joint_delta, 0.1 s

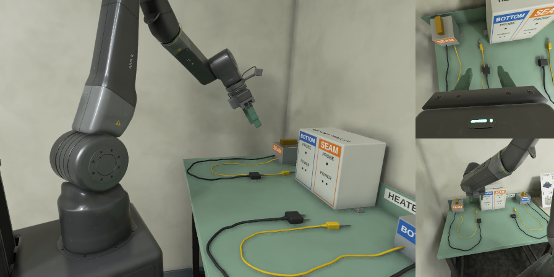R joints -23 26 94 -33 44 69, 593 80 210, 45 -21 -87, -43 -90 0, 58. Torso joints 408. Camera 17 -554 355, 50 83 -24, 85 -52 0

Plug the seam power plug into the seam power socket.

R500496495505507494500 T475
